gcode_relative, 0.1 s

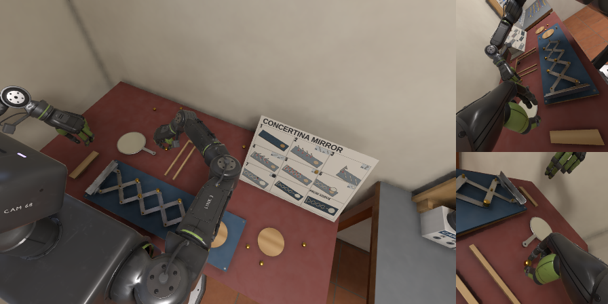R 470 133 37, 0 3 -100, -31 95 3, 3, tips 15 33 124, 16 58 125, 7 44 66, -9 41 59, -21 40 53. L 294 360 159, 1 0 -100, -35 94 -1, 22, tips 15 -29 124, 24 -65 125, 6 -66 125, -10 -40 66, -22 -39 60. Base. Camera 77 -300 838, 52 18 -84, 41 -91 6

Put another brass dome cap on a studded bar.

T1 G91 G1 X-9.9 Y2.6 Z15.5 A0.0 B0.0 C2.2 S0.0
T1 M100 (middle) 0.0 -0.8 1.3
T1 M100 (little) 0.5 -1.0 1.0
T2 G91 G1 X0.0 Y0.0 Z0.0 A0.0 B0.0 C0.0 S21.6
